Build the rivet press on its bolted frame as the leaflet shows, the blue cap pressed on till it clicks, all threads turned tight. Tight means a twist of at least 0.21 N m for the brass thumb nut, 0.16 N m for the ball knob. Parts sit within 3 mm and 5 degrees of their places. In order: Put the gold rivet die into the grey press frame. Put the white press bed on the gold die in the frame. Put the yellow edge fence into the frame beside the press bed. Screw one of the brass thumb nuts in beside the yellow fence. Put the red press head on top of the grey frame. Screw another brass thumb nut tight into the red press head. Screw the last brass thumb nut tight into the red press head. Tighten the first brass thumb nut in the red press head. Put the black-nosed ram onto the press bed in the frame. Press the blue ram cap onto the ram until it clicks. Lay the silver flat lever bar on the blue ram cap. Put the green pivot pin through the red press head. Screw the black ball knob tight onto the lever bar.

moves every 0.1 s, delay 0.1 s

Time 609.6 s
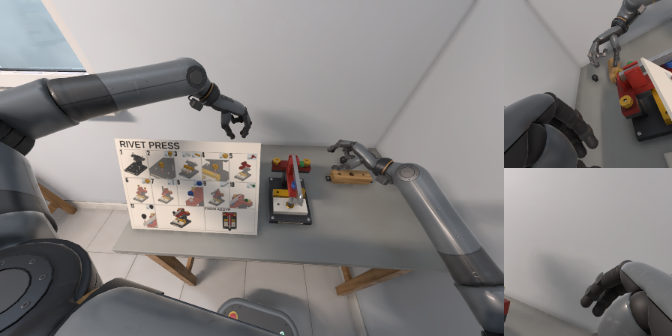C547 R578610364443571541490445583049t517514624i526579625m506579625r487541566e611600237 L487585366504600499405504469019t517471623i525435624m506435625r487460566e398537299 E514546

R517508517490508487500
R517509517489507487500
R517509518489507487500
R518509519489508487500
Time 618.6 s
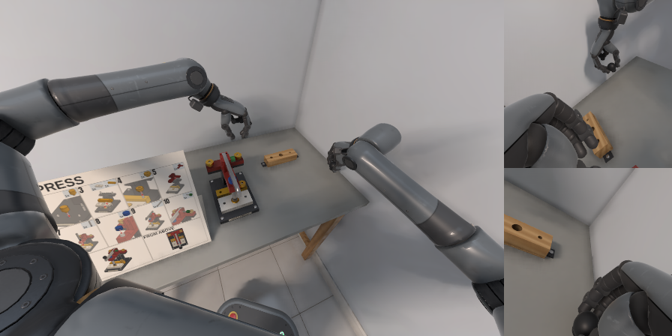C547 R577616360500600500505500600023t517528623i525567625m506566624r486542556e612588255 L487585366504600499405504469019t517471623i525435624m506435625r487460566e398537299 E514546

R482492491500490500500 L477497497500495500500
R476490488500486500500t500512497 L468497496500493501500
R474489487500484500500 L459496496500490501500
R475490487500483500500 L453495495500488501500
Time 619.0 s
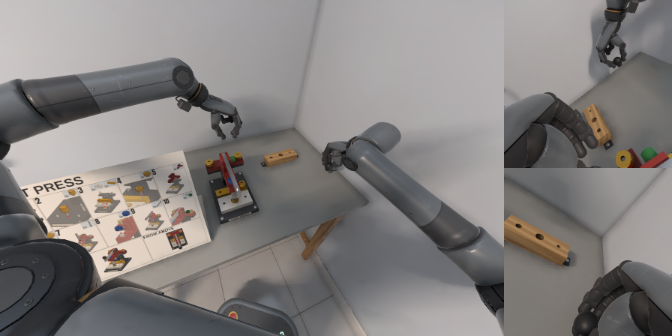C547 R570614357500600500490500600023t517528623i525567625m506566624r486542556e612587255 L478584365504600499407503462019t517471623i525435624m506435625r487460566e393535293 E514546

R477490488500482500500 L449495494500485502500
R478491489500482500500 L447495494500483502500
R479491490500482501500 L447494495500483502500
R480492490500482501500 L446495495499482502500
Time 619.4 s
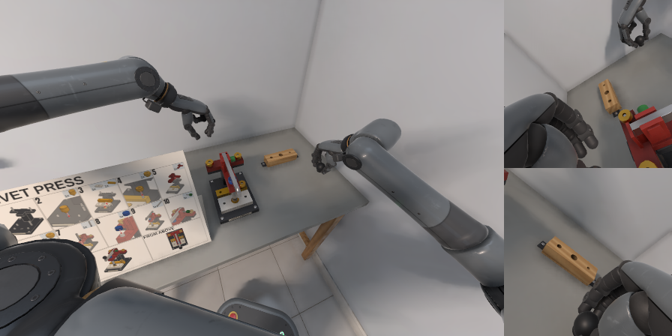C547 R560609352500600501464500593023t516528623i525567625m506566625r486542556e613586255 L456582363502600500418502443019t517471623i525435624m506435625r487460566e385530276 E514546

R481492490500482500500 L446495495499483502500
R482492491500482500500 L448495495499484501500
R482492491500482500500 L452495495499487501500
R482493491499482500500 L457496496499490501500
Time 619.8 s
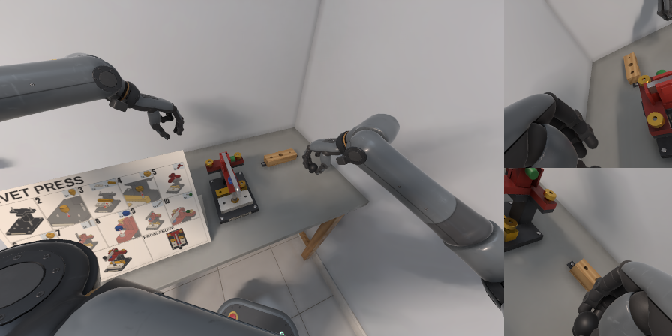C547 R551606348500600501440499580023t516528623i525567625m506566625r486542556e613584257 L433580361500600500435500424019t517471623i525435624m506435625r487460566e383525261 E514546

R483493492499482500500 L466497497500493501500e499499485
R484493492500482501500 L475497498500495501500
R484493492500483501500 L486498499
R483494492500483500500t502511497i500493498
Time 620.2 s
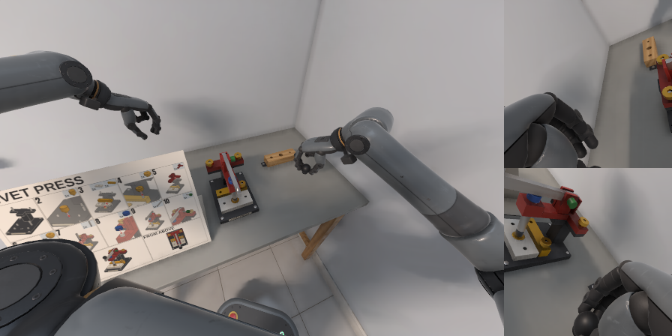C547 R544603344499600501421499561023t516528623i525567625m506566625r486542556e612582260 L417578359500600499445499417019t517471623i525435624m506435625r487460566e383524254 E514546

R483494492500482500500
R484493492500482500500
R484493491499482500500t502513497i499492498m500495498
R484493491499482500500t502515496i499491498m500494498
